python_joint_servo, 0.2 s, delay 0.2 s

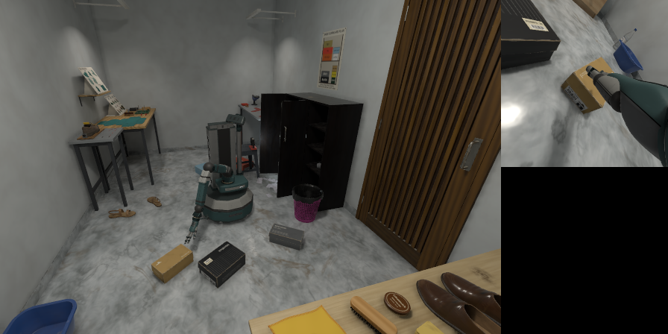R joints 48 54 100 -11 0, 465 -432 143, -1 1 -100, 67 -75 -2, 29, tips 55 104 74, 27 143 97, 5 153 102. Torso joints 7. Base. Camera 2040 -601 1460, -84 36 -41, 39 92 0
arm.servo_j([0.843, 0.949, 1.753, -0.188, 0.000])
arm.gripper.move(0.029)
arm.move_thumb(0.055, 0.104, 0.074)
arm.move_index(0.027, 0.143, 0.097)
arm.move_middle(0.005, 0.153, 0.102)
torso.move(0.007)
base.move(0.000, 0.000, 0.000)

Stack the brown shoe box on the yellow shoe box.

arm.servo_j([0.846, 1.049, 1.706, -0.273, -0.004])
arm.move_thumb(0.056, 0.103, 0.075)
arm.move_middle(0.004, 0.153, 0.102)
base.move(0.000, 0.000, 0.001)
